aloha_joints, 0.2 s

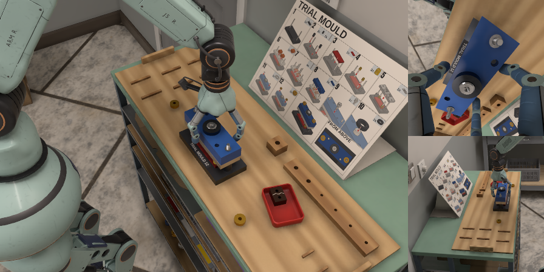R joints 46 24 106 8 45 -31, 320 -341 95, 0 0 -100, 94 -35 0, 97, tips 0 -61 147, 46 28 146, -46 28 146. Torso joints 267. Base. Camera -224 -749 848, 51 42 -75, 62 -79 -2
[0.797, 0.418, 1.847, 0.144, 0.781, -0.537, 0.68, 0.000, -0.061, 0.147, 0.046, 0.028, 0.146, -0.046, 0.028, 0.146, 0.267, 0.000, 0.000, 0.000]

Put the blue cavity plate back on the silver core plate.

[0.797, 0.418, 1.846, 0.143, 0.781, -0.536, 0.64, 0.000, -0.053, 0.147, 0.046, 0.027, 0.146, -0.047, 0.027, 0.146, 0.267, 0.000, 0.000, 0.000]
